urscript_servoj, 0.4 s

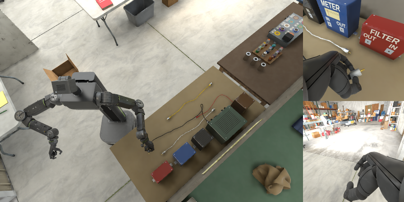R joints 81 68 -97 136 20 -70 146, 502 -199 219, 51 50 -70, 70 -71 0, 20, tips 13 17 90, 14 62 92, 5 37 62, -8 33 56, -18 33 50. L joints -14 39 28 108 27 -78 100, 425 524 81, 57 -28 -77, 5 -93 37, 5, tips 15 -27 90, 16 -51 91, 5 -38 52, -8 -36 47, -18 -35 42. Torso joints 799. Base. Camera 666 724 1674, -41 -11 -91, -4 99 -10
servoj([1.4162, 1.1871, -1.6998, 2.3762, 0.3415, -1.2192, 2.5423]) # right
rq_move(193) # right
set_thumb([0.013, 0.017, 0.090]) # right
set_index([0.014, 0.062, 0.092]) # right
set_middle([0.005, 0.037, 0.062]) # right
set_ring([-0.008, 0.033, 0.056]) # right
set_little([-0.018, 0.033, 0.050]) # right
servoj([-0.2408, 0.6822, 0.4833, 1.8824, 0.4784, -1.3689, 1.7525]) # left
rq_move(238) # left
set_thumb([0.015, -0.027, 0.090]) # left
set_index([0.016, -0.051, 0.091]) # left
set_middle([0.005, -0.038, 0.052]) # left
set_ring([-0.008, -0.036, 0.047]) # left
set_little([-0.018, -0.035, 0.042]) # left
set_torso([0.799])
set_base([0.000, 0.000, 0.0000])

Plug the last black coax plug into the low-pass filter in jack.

servoj([1.4152, 1.1878, -1.7003, 2.3763, 0.3399, -1.2180, 2.5431]) # right
set_thumb([0.013, 0.016, 0.090]) # right
set_middle([0.005, 0.036, 0.062]) # right
set_little([-0.017, 0.033, 0.049]) # right
servoj([-0.0274, 0.8588, 0.1835, 1.7094, 0.5660, -1.4296, 2.2337]) # left
rq_move(255) # left
set_thumb([0.017, -0.045, 0.079]) # left
set_index([0.019, -0.033, 0.079]) # left
set_middle([0.005, -0.038, 0.053]) # left
set_ring([-0.008, -0.036, 0.046]) # left
